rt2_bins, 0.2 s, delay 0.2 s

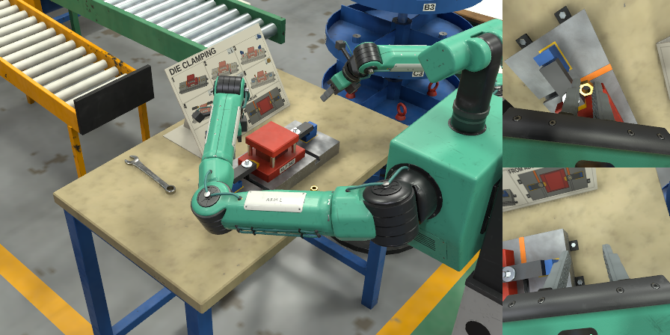R 614 -284 155, 58 -1 -82, -3 -100 -1, 47. L 658 121 129, 1 0 -100, 78 -63 1, 18. Base. Camera -400 1186 1245, 53 -58 -62, -74 -67 -1

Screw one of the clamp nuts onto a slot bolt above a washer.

0 128 128 128 128 128 128 145 122 125 127 128 128 133 255 128 128 128
